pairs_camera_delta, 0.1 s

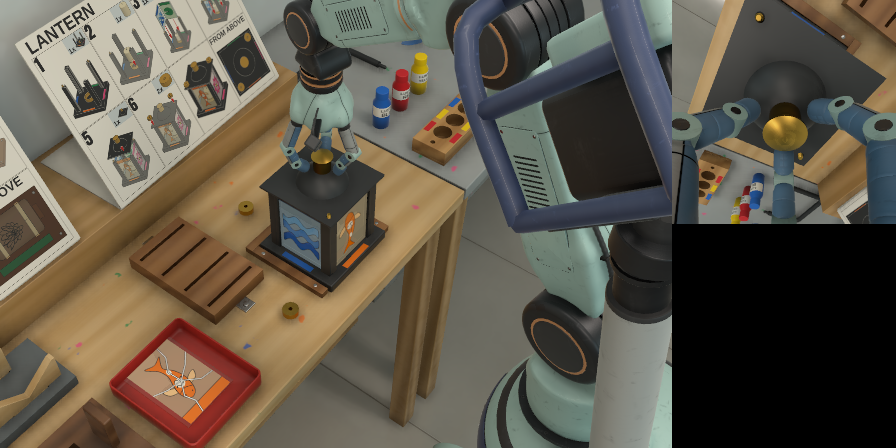R -20 -100 1294, 0 66 75, -80 -45 39, 43, tips 0 -29 147, 25 15 146, -26 15 147. Base. Camera 1099, 0 -67 -74

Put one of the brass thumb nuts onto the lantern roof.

position x=-2 y=-17 z=-16 rotation rx=+0.0 ry=+0.7 rz=+0.7 grip=-1 thumb thumb_x=+0 thumb_y=-1 thumb_z=+0 index index_x=+0 index_y=+0 index_z=+0 middle middle_x=-1 middle_y=+1 middle_z=+0
